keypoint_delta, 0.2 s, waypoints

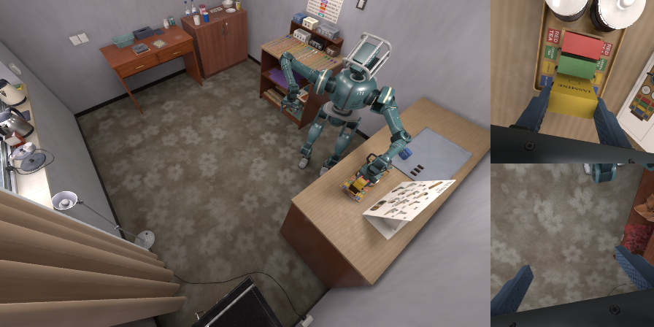R 305 1093 1175, 0 100 0, 86 0 -52, 110. L 718 1163 606, -1 100 0, 62 1 -78, 55. Base. Camera 1298, -2 84 54, 100 3 0

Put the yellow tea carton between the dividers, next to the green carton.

R500500500 L500502500497501504503501496 B500500500
